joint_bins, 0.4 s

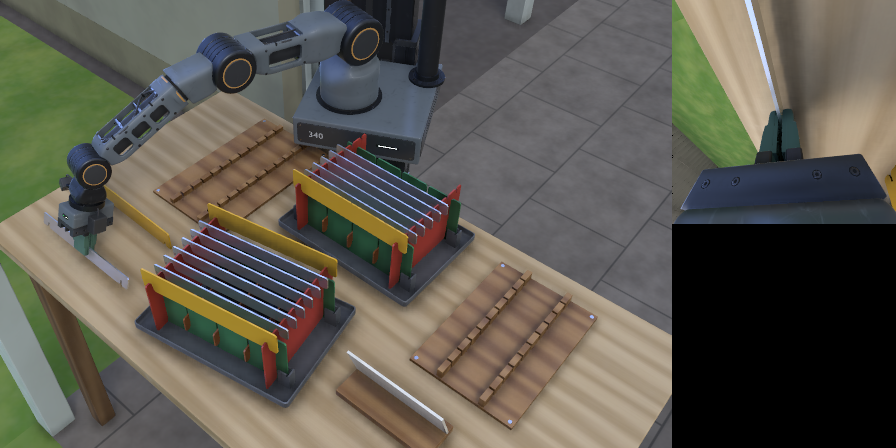R joints 40 76 40 6 45 72, 602 -430 834, 30 -15 -94, -85 41 -33, 2. Torso joints 523. Base. Camera 1472 341 1952, -68 -18 -71, -26 97 0

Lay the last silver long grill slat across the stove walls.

128 122 132 128 129 128 0 128 128 128 128
